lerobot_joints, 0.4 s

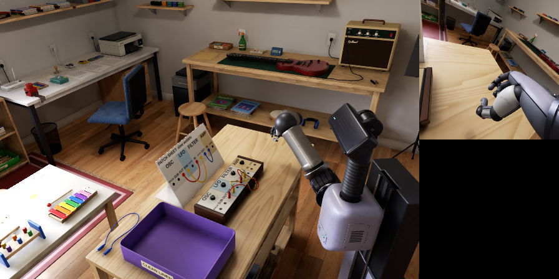R joints 144 33 -95 96 -87 52 121, 169 -667 153, 33 5 -94, 16 -99 0, 13, tips 14 22 91, 14 58 92, 6 36 63, -8 34 55. Torso joints 701. Base. Camera 516 802 1068, 0 -85 -52, -100 3 -4
{"j1.pos": 143.7, "j2.pos": 33.1, "j3.pos": -94.5, "j4.pos": 95.8, "j5.pos": -87.4, "j6.pos": 52.0, "j7.pos": 121.3, "grip.pos": 16, "thumb_x.pos": 14.4, "thumb_y.pos": 21.8, "thumb_z.pos": 90.6, "index_x.pos": 14.1, "index_y.pos": 57.6, "index_z.pos": 92.0, "middle_x.pos": 5.5, "middle_y.pos": 36.4, "middle_z.pos": 62.7, "ring_x.pos": -8.1, "ring_y.pos": 33.9, "ring_z.pos": 55.4, "t1.pos": 700.8, "forward.pos": 0.0, "left.pos": 0.0, "turn_left.pos": 0.0}

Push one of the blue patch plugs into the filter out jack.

{"j1.pos": 143.8, "j2.pos": 33.2, "j3.pos": -94.6, "j4.pos": 95.7, "j5.pos": -87.3, "j6.pos": 52.0, "j7.pos": 121.3, "grip.pos": 16, "thumb_x.pos": 14.5, "thumb_y.pos": 21.7, "thumb_z.pos": 90.6, "index_x.pos": 13.8, "index_y.pos": 58.2, "index_z.pos": 91.9, "middle_x.pos": 5.5, "middle_y.pos": 36.4, "middle_z.pos": 62.8, "ring_x.pos": -8.1, "ring_y.pos": 33.9, "ring_z.pos": 55.5, "t1.pos": 700.8, "forward.pos": 34.2, "left.pos": 32.4, "turn_left.pos": 14.0}
